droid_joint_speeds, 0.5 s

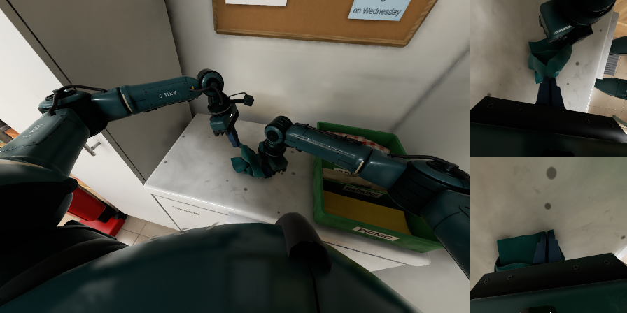R joints 71 8 -89 75 71 -84 -60, 473 17 13, 1 -1 -100, -79 -61 0, 2. L joints 76 45 -79 95 -86 77 -41, 487 147 120, -1 -35 -94, -100 -2 2, 2. Torso joints 435. Base. Camera 103 24 510, 62 20 -75, 31 -95 0

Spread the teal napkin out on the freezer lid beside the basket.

[0.09, 0.18, 0.12, 0.18, 0.07, -0.14, 0.27, 0.95, 0.12, -0.11, -0.05, -0.04, -0.08, 0.14, 0.11, 0.96, 0.000, 0.000, 0.000, 0.000]
